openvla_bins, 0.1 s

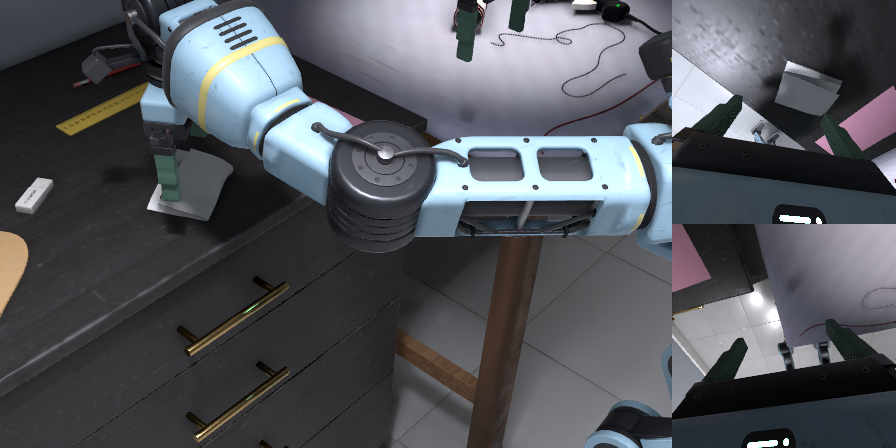R 211 -255 1330, -2 78 62, 68 -44 59, 110. L -178 -78 1158, -1 72 69, 15 -68 72, 110. Camera 780, 2 -78 -62

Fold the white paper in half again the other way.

128 128 128 128 128 128 255 128 127 127 125 128 128 255
